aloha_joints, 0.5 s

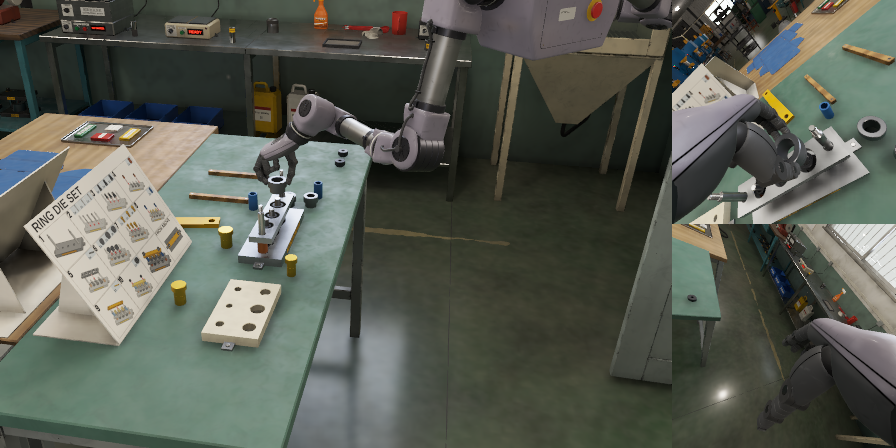R joints -13 69 127 43 -62 40, 449 -425 376, 0 0 -100, 100 0 0, 96, tips 15 -12 123, 26 105 124, 5 106 125, -16 106 122, -40 102 103. L joints -6 14 97 -15 -66 53, 426 421 146, -1 0 -100, -71 -71 1, 42, tips 15 -19 124, 23 -75 126, 5 -75 125, -12 -43 56, -28 -40 51. Torso joints 673. Base. Camera -922 1201 869, 71 -51 -48, -58 -82 2
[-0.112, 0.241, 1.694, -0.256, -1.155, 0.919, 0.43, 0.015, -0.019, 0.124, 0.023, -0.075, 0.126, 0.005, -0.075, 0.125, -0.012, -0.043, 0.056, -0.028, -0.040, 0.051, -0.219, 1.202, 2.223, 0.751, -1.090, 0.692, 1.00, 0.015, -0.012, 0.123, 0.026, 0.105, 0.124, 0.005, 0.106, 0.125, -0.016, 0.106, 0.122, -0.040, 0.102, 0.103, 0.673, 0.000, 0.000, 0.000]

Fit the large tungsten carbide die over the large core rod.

[-0.114, 0.232, 1.664, -0.277, -1.122, 0.939, 0.28, 0.018, -0.048, 0.116, 0.022, -0.059, 0.122, 0.005, -0.060, 0.121, -0.012, -0.043, 0.056, -0.027, -0.040, 0.051, -0.216, 1.196, 2.222, 0.751, -1.094, 0.687, 1.00, 0.015, -0.012, 0.123, 0.026, 0.105, 0.124, 0.005, 0.106, 0.125, -0.016, 0.106, 0.122, -0.040, 0.102, 0.103, 0.673, 0.000, 0.000, 0.000]
